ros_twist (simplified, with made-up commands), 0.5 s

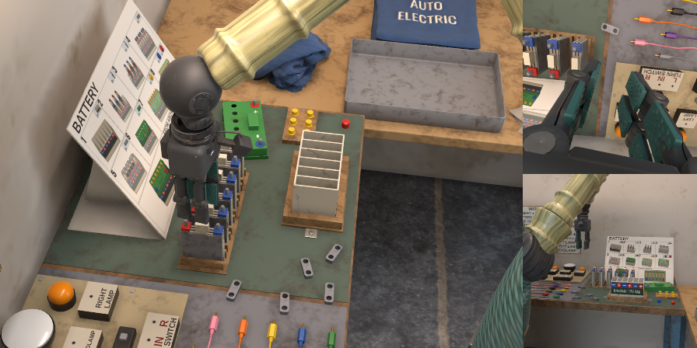R 662 54 233, -1 0 -100, -26 97 0, 32. Camera 124 715 1133, 38 -60 -70, -83 -55 2

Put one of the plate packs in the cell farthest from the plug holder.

twist: {linear: {x: 0.066, y: -0.094, z: -0.107}, angular: {x: 0.00, y: 0.00, z: 0.32}}
gripper: {position: 0.032}
